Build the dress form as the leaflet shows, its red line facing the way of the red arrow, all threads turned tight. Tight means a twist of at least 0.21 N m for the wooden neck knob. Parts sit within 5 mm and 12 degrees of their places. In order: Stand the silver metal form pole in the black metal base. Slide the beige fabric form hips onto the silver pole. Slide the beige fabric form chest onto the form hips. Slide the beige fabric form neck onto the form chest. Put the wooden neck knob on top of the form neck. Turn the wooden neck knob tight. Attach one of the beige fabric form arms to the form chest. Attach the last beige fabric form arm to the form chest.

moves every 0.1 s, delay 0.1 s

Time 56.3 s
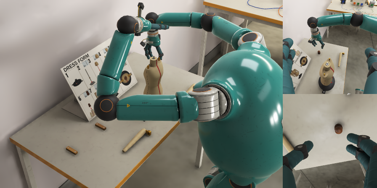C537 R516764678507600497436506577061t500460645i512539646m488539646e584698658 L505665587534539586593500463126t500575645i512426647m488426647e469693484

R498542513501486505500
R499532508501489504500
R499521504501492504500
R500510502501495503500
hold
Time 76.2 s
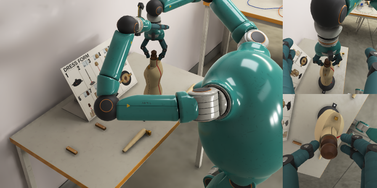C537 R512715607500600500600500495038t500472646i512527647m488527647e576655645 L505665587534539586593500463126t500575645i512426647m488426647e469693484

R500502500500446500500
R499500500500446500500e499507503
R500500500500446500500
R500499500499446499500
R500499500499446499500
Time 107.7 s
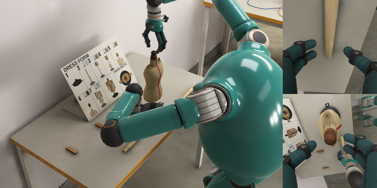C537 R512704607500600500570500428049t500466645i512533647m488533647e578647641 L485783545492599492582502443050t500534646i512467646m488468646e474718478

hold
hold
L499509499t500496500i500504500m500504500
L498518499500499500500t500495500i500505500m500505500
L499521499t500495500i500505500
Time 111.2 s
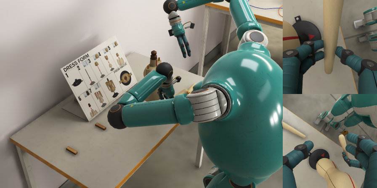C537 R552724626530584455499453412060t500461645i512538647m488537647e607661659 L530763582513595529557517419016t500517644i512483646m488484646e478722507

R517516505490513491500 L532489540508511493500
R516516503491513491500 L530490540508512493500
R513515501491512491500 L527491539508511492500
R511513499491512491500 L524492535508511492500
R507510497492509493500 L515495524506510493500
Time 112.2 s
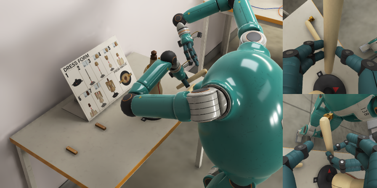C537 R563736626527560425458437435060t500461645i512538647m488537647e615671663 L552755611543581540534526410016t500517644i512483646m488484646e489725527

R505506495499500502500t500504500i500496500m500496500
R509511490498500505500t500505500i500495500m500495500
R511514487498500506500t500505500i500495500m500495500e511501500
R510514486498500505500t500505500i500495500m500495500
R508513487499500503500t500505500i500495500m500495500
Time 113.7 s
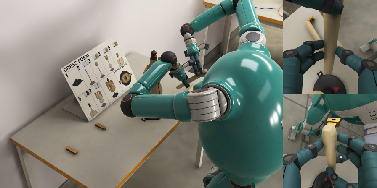C537 R569746617522560423465431437023t500480646i512520647m488519647e621673663 L552756611543581540534527410016t500517644i512483646m488484646e489725527

Rt500509496i500493497m500493497
Rt500518492i500486494m500486494
Rt500523489i500481493m500482493
Ri500482493 Lt500484493i500513495m500512496
Rt500522490 L499498499t500494498i500505499m500504499
L498497499t500501500i500499500m500499500
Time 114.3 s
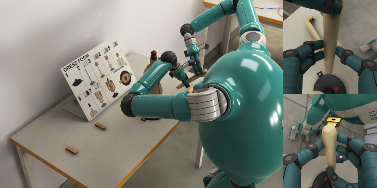C537 R569746617522560423465431437020t500482645i512519646m488518646e621673663 L552756611543581540534527410016t500517644i512483646m488484646e489725527

Rm500482493 L498496498t500502500i500498500m500498500
L498496498499500500500t500503500i500497500m500497500
R500500500500500500500 L497495498t500503500i500496500m500496500
L496494497t500512500i500488500m500488500
R498499501498503497500 L494490495t500517500i500483499m500482500
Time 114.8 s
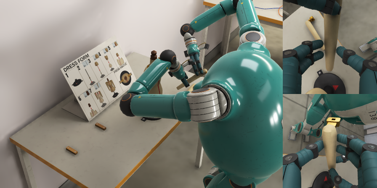C537 R569746617522560423465431437019t500482645i512519646m488518646e621673663 L551753610543581539534526410024t500521645i512479647m488480646e488724526

R497499502497506494500 L491484492t500515500
R494497503495509491500 L489476490501499499500i500491500
R489495504494511489500 L487469488502497499500m500496500
R485493506494511487500 L489463489503495499500e490488490
R484492507494511487500 L491459492504493498500
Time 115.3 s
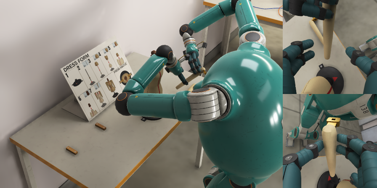C537 R566744618518552416449432447019t500482645i512519646m488518646e619675663 L546743606542580542536527411058t500538645i512462647m488463646e483719522

R483491507495512487500 L492458493504492497500
R482491507495512487500 L491459493503492496500
R481490507495512488500 L489458493503492496500
R480490508495513488500 L486459492503491495500
R480489507495513487500 L483461490502490494500
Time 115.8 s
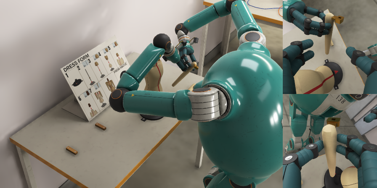C537 R557739621510539408424443468019t500482645i512519646m488518646e613677664 L541720602540575553550531419059t500539645i512462647m488463646e478711518

R480489507495512487500 L481463488501490494500
R479489507496512487500 L478465488501489493500
R479489506496513487500 L475467487501488492500
R479489505496513487500e494496499 L473470485501488492500
R479489505496513487500e494493498 L472473485500488492500
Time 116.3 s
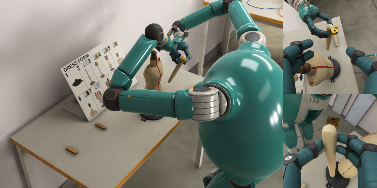C537 R545733625496530405408463492019t500482645i512519646m488518646e609677663 L530700595537568563569526432059t500539645i512462647m488463646e473703509

R478489504497513488500e495496499 L472478485499487491500
R478489503497513488500e498496499 L472482485499487491500
R479492502497513487500e497496499 L473487486499488491500
R479493500497513488500 L475489487499488492500
R480495498497512489500 L479493489498488492500
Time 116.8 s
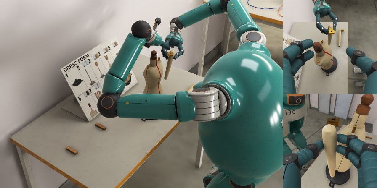C537 R533727627480527406402486517019t500482645i512519646m488518646e607675663 L515688587532563571586513450059t500539645i512462647m488463646e470700495

R482498496498511491500 L484496492498489493500
R484501493499507494500 L490497495498492494500
R488504492499503497500 L495499498499495496500
R493503494 L498500499499497498500
R497501498500501500500 L499500500
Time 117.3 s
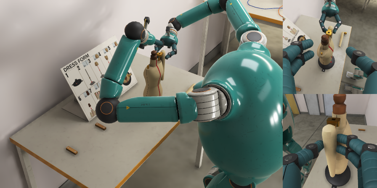C537 R524727624469527409405501532019t500482645i512519646m488518646e604673662 L507686583527562574594500465059t500539645i512462647m488463646e470700488

hold
hold
R503503500499501501500
R504506500499503502500
R503508500
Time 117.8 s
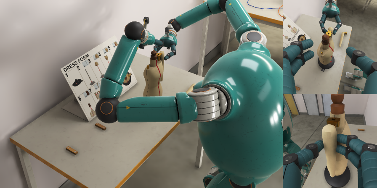C537 R523727624468526409406501534019t500482645i512519646m488518646e604674662 L507686583527562574594500466059t500539645i512462647m488463646e470699488

R501508500
R500508500
R500508500
R500508500
R500508500
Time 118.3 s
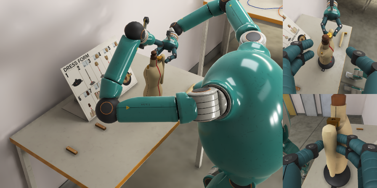C537 R524732624465526410407500536019t500482645i512519646m488518646e605676663 L507686583527562574594500466059t500539645i512462647m488463646e470699488

hold
hold
hold
hold
R501500502t500511496i500490497m500491497
R502499505t500499500i500499500m500499500
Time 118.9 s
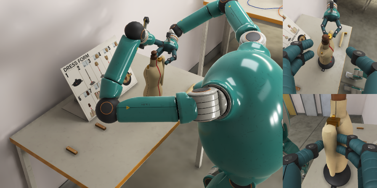C537 R524734624465526410407500536019t500482645i512519646m488518646e604677663 L507686583527562574594500466059t500539645i512462647m488463646e470699488

R502499506t500499500i500501500m500501500
R503498506t500498500i500503500m500503500
R505497511t500497500i500504500m500504500
R506495517t500492500i500508500m500509500
R508494522501498502500t500488500i500511500m500512500
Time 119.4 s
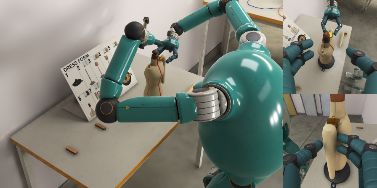C537 R526733628465526410407500536026t500478645i512522647m488521647e606677663 L507686583527562574594500466059t500539645i512462647m488463646e470699488

R509494522503495504500
R507497516505491507500
R504500509507487509500
R503502504508486510500
R503503503508486510500e484499497
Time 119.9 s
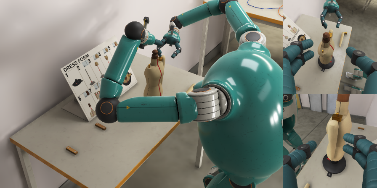C537 R530731637474529408403489524049t500466645i512533647m488532647e604678663 L507686583527562574594500466059t500539645i512462647m488463646e470699488

R504504503508485510500
R505505502508485509500
R506507501508486509500
R505506501508486509500
R505507502508485509500
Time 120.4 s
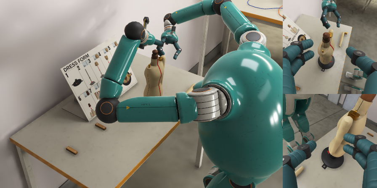C537 R533734638493540409405470494049t500466645i512533647m488533647e597678661 L507686583527562574594500466059t500539645i512462647m488463646e470699488

R506508501508485509500
R506508500508485509500
R506508500508485508500
R506509500508485508500
R507509500508484508500
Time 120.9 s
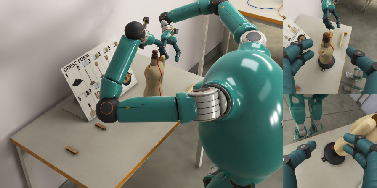C537 R536738639510554416417458463049t500466645i512533647m488533647e593677660 L507686583527562574594500466059t500539645i512462647m488463646e470699488

R507510500508484508500
R507510500508485508500
R507510500507485508500
R507511500507484508500
R507512499507484507500
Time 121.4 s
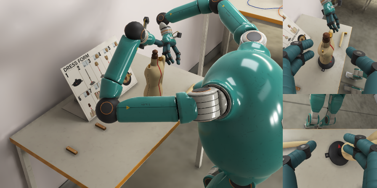C537 R540744639523568430439454435049t500466645i512533647m488533647e592675660 L507686583527562574594500466059t500539645i512462647m488463646e470699488

R507512499507484507500
R507512499507485508500e501492499
R508512499507484508500
R508512499507484507500
R508513500507484507500
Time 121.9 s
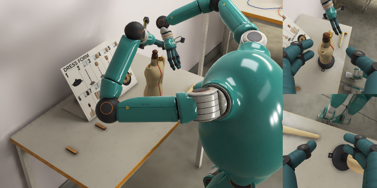C537 R544751639531580448468457415049t500466645i512533647m488533647e592672659 L507686583527562574594500466059t500539645i512462647m488463646e470699488

R508514500506484507500
R508514500506484507500
R508514499506483507500
R509514499506483507500
R509515499505484507500
